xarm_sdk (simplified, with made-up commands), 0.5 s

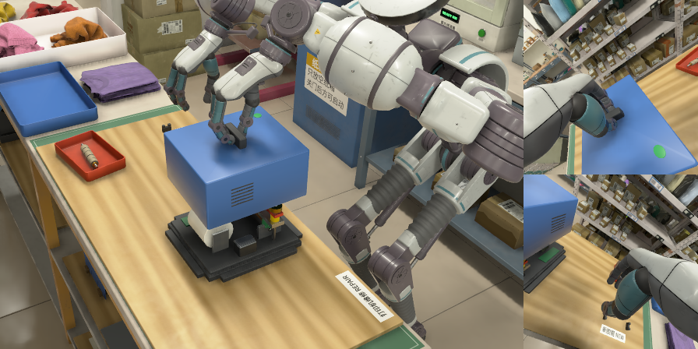R 665 -160 1054, -1 0 -100, 100 -4 -1, 43, tips 21 26 153, 30 89 155, 6 89 154. L 726 138 1140, 0 0 -100, -100 3 0, 13, tips 21 -45 153, 30 -78 154, 6 -79 154. Base. Camera 1303 1100 1815, -46 -68 -57, -84 54 3
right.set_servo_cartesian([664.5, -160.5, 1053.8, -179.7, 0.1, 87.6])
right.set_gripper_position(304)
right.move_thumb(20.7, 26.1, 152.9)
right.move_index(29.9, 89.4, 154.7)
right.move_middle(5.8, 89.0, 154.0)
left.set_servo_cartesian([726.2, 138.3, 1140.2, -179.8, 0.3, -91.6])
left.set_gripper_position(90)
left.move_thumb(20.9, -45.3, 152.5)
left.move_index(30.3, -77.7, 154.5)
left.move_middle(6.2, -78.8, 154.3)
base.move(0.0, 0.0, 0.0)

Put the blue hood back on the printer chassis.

right.set_servo_cartesian([664.2, -160.1, 1054.2, -179.7, 0.1, 87.6])
right.set_gripper_position(307)
right.move_thumb(20.4, 25.7, 152.9)
right.move_index(29.9, 89.8, 154.7)
right.move_middle(5.9, 89.4, 154.1)
left.set_servo_cartesian([726.5, 139.1, 1123.9, -179.9, 0.1, -90.7])
left.set_gripper_position(0)
left.move_thumb(24.9, -65.3, 145.5)
left.move_index(29.2, -63.7, 149.5)
left.move_middle(6.4, -72.4, 151.9)
